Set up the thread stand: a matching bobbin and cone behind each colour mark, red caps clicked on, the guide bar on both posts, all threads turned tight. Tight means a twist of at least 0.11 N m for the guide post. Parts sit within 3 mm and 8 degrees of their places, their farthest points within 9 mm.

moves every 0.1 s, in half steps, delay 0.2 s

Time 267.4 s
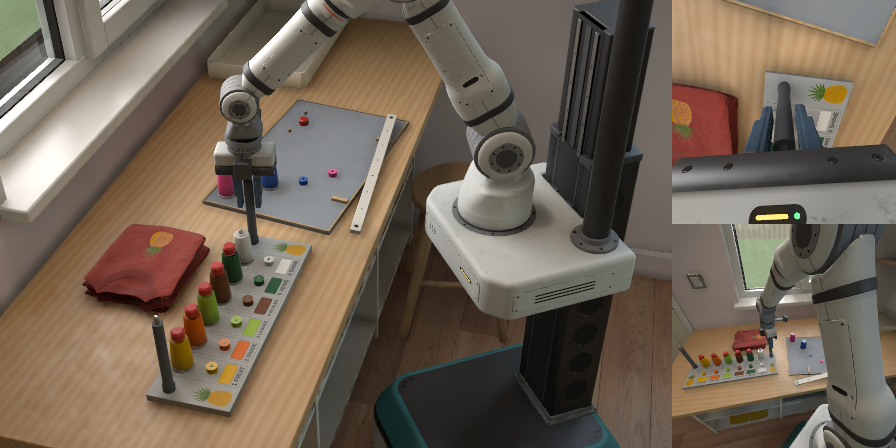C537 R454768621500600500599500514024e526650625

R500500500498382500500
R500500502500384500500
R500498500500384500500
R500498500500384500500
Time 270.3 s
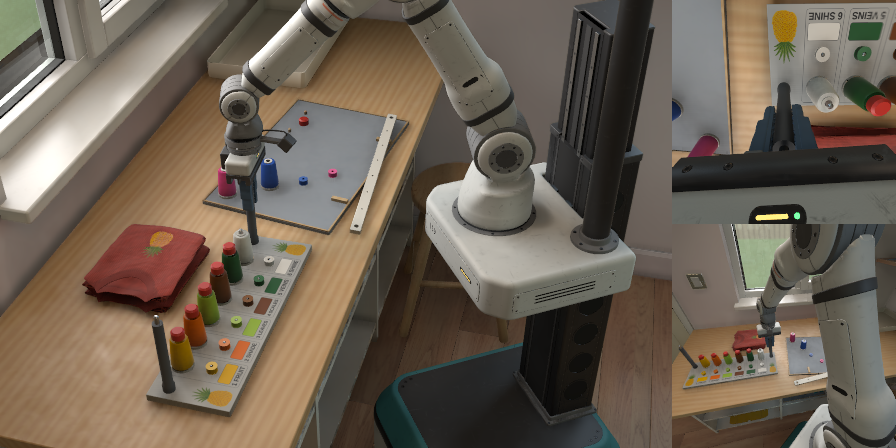C537 R454768622501600499481499402018e525650626

R500498500502606500500
R500498500502608500500
R500498502502608500500
R500498502502608498500
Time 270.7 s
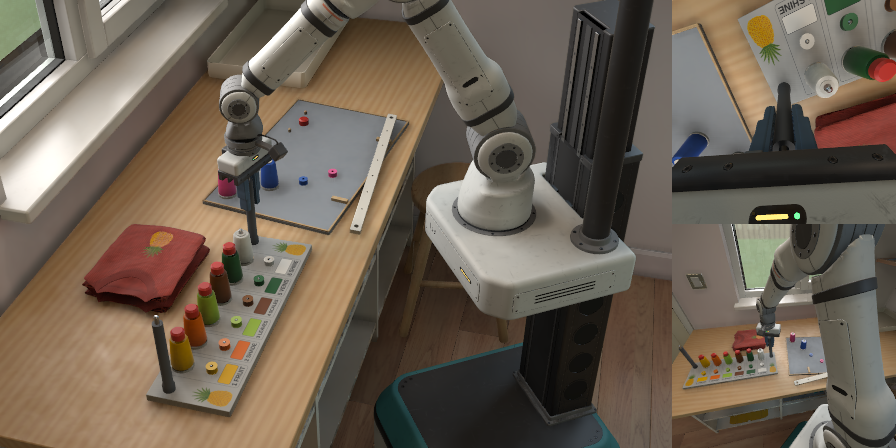C537 R454768621501600500430500428017e525650625

R500498502502608498500
R500498500502608498500
R502498500502608498500
R502498500502608498500
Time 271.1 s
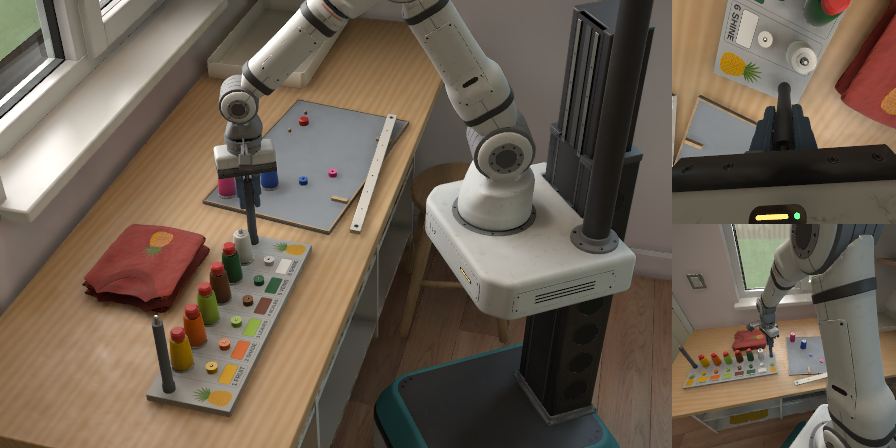C537 R454768621501600499400501497017e525650626

R502498500502608498500
R502498500500608496500
R502498500500608496500
R502498500502608496500
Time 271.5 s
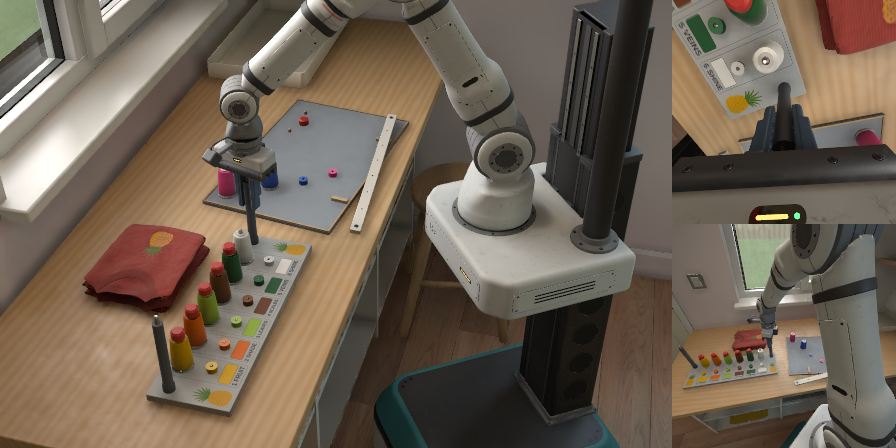C537 R454768621500600499426501568017e525650626

R502498500500608496500
R502498500500608496500
R502498500500608496500
R502498500500608498500
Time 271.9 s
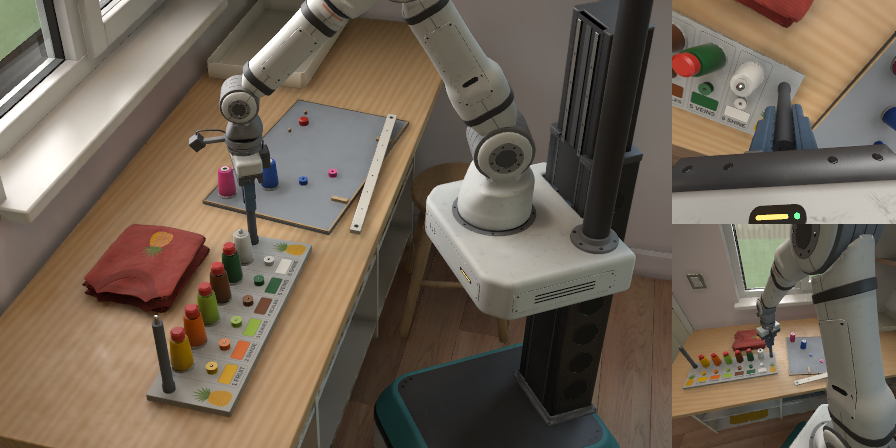C537 R454768622500600499494501600018e525650625

R502498500498608498500
R502498500498608498500
R502498498498608498500
R502498500498606498500
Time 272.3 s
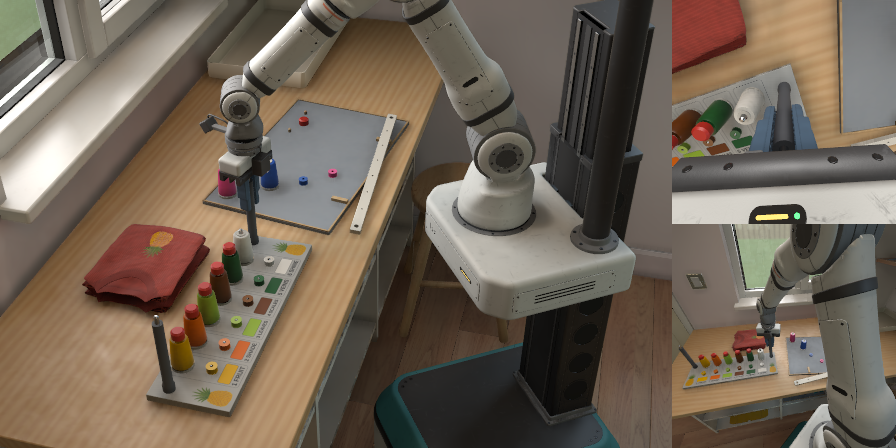C537 R454768622500600499565500576018e526650626

R500498500498592498500
R500498502500574498500
R500498502502554500500
R500498500502540498507
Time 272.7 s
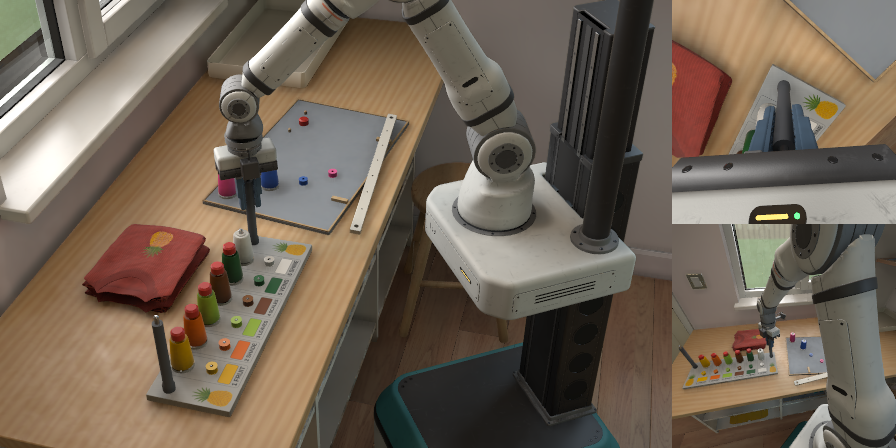C537 R454768621501600498598500518018e525650626

R500498500502528498506
R500498500500518500500
hold
hold
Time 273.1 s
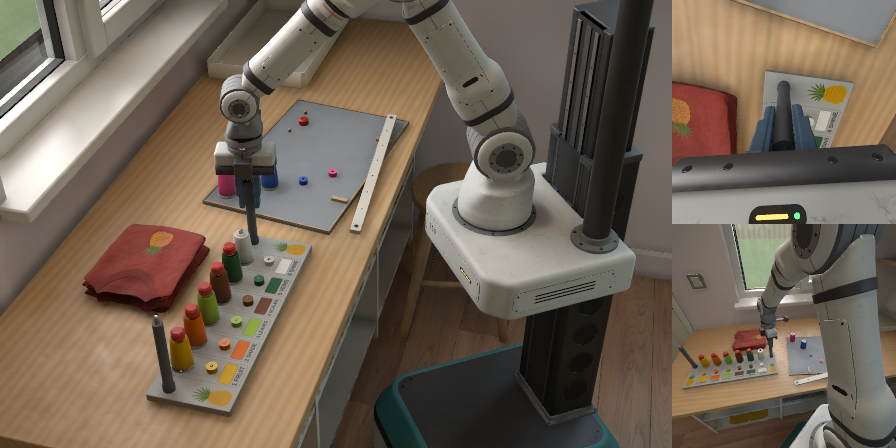C537 R454768621500600499600500492017e526650626

R500498500502504498500
hold
hold
R500498500500502498513
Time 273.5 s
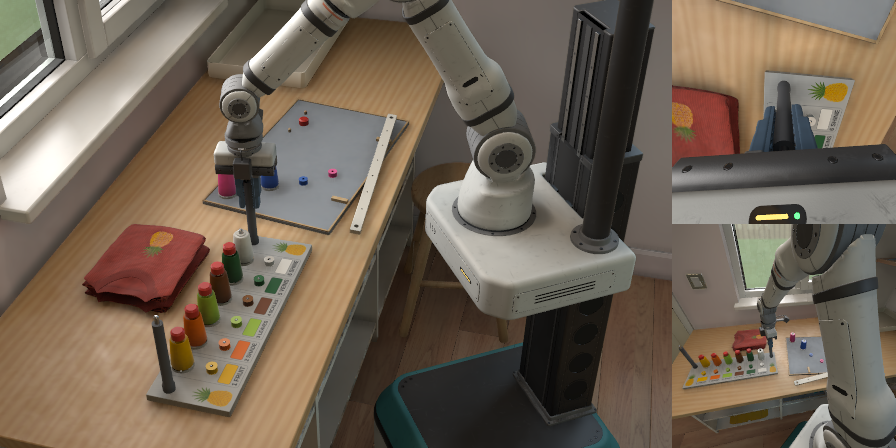C537 R454768621500600499599500490017e525650626

hold
hold
hold
R502500506500500500500
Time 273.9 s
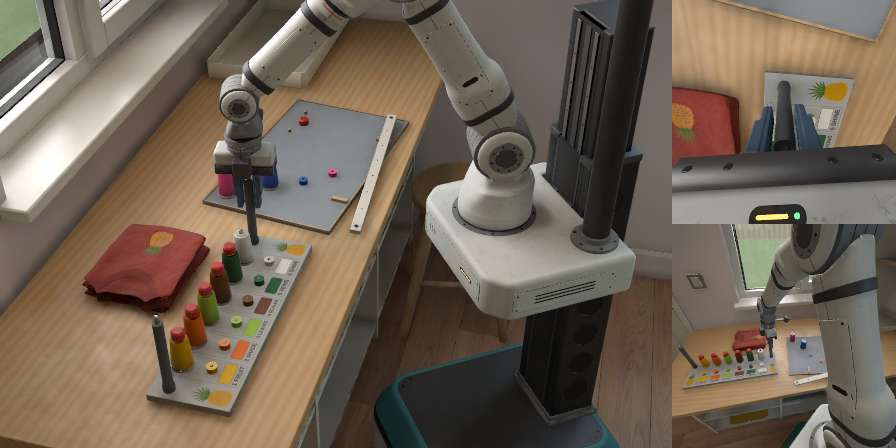C537 R454767621501600499599499489030e525650626

R504496530500494500500
R506490561500488500500
R510484587500478500500
R515486601502468502505
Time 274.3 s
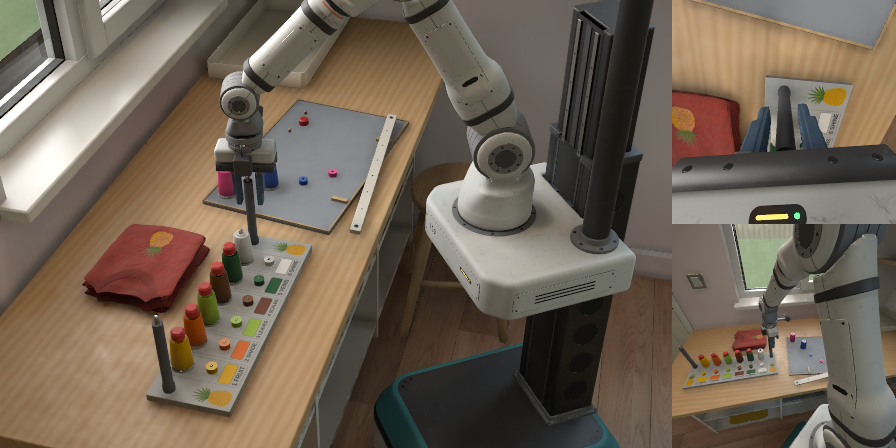C537 R455767627501600499600499493030e526649628

R518496606502462500500
R520506606502462500500
R518512606500462500500
R520514606500462500500
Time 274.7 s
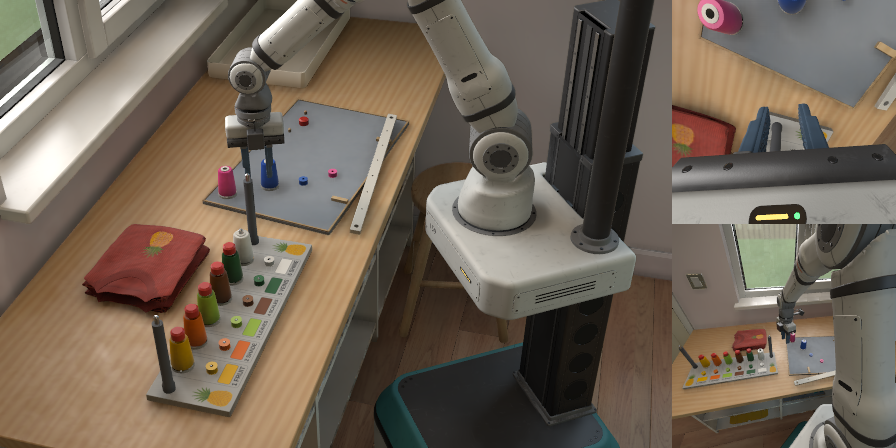C537 R458766649501600499598500518035e529648636

R522514608502462500500
R520512606502462500500
R520510606502462500500
R520510606502462498500
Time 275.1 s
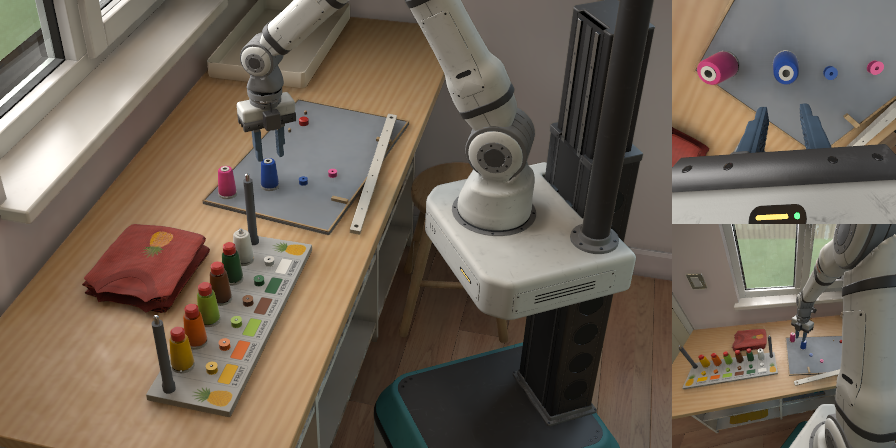C537 R462768671500600499590500544035e529650646

R520514606502464498500
R520514606502464500500
R520518606502462500500
R520518604502462500500
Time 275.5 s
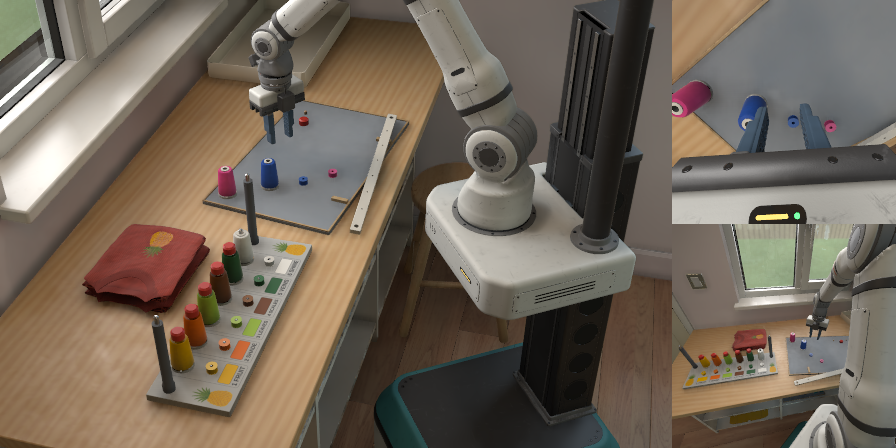C537 R466771693501600500575500566035e528653656

R520520604500462500500
R520518606500462500500
R520520606502462500500
R519524602502462500500
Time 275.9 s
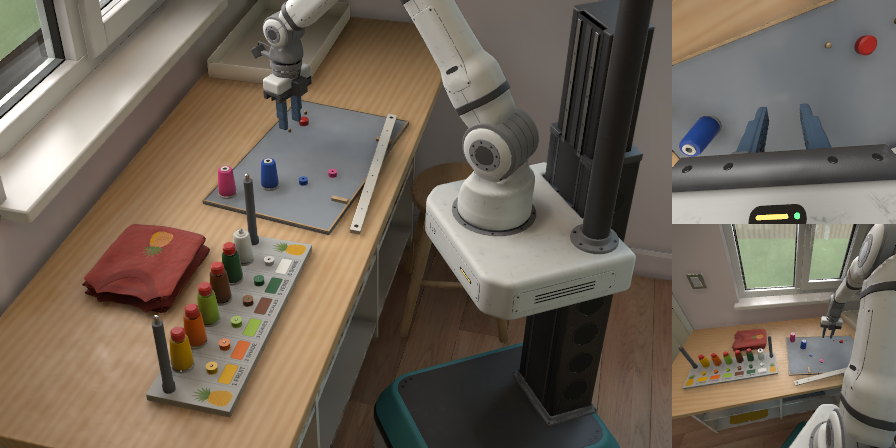C537 R471775714500600499555500584035e526659668

R517532594502464500500
R516538583502468500500
R511536563502480500500
R509528543500492500500
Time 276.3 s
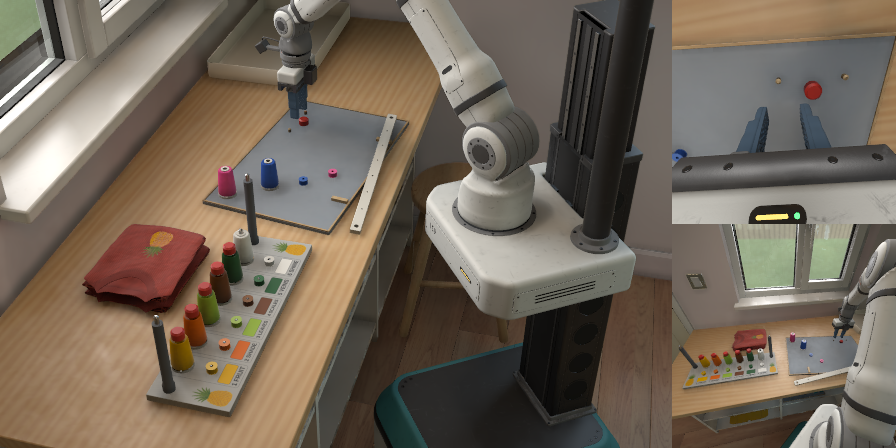C537 R474781734500600500532500595035e525667680

R504516522500498500500
hold
hold
hold
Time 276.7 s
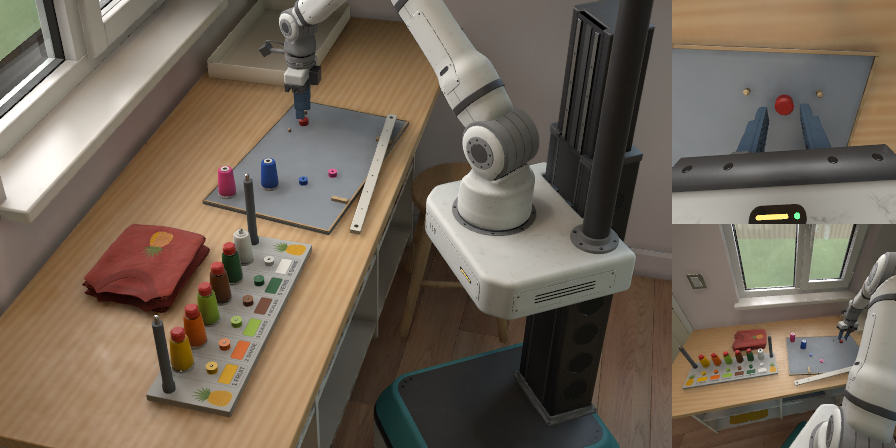C537 R475785740500600500528500596035e525671684

hold
R500518500500498500500
R502536500
R502536500
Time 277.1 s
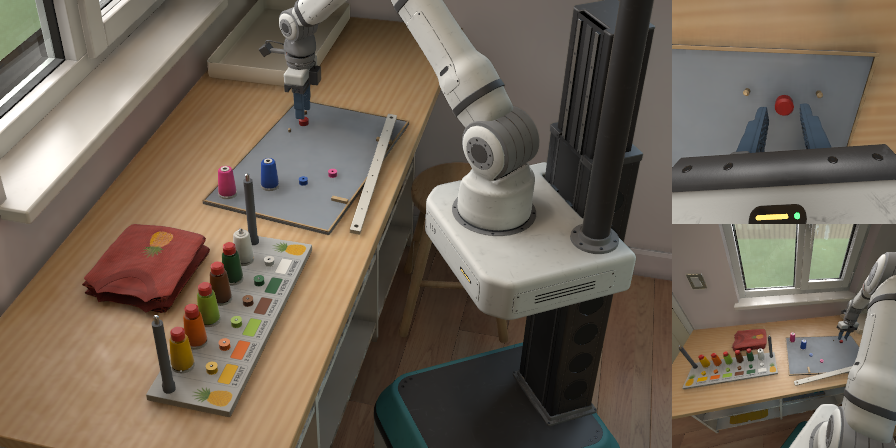C537 R475786740500600500528500596035e524671684

R500520500
hold
R500502500
R500500500500500500485
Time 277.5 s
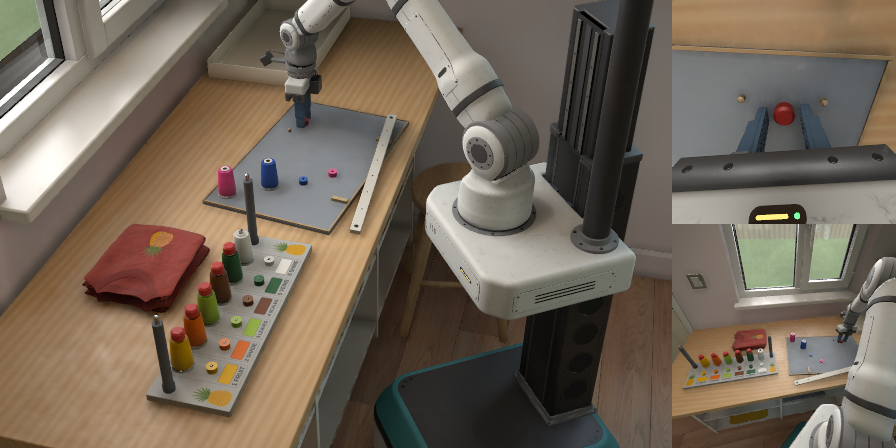C537 R475791740500600500527500596035e523674686

hold
R500500500
hold
hold
R500500500500500500495
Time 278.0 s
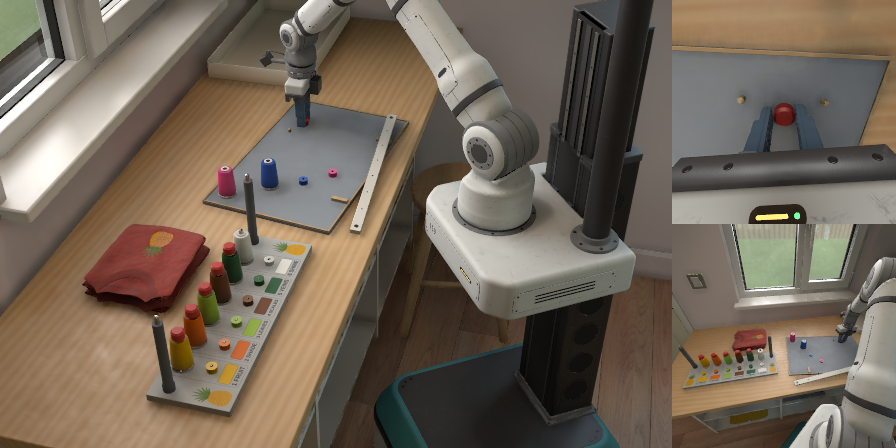C537 R475792740500600500527500596023e523674686

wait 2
R499472492500496500500
R495444480500492500500
R485432453500488500500
R477442426500484500500
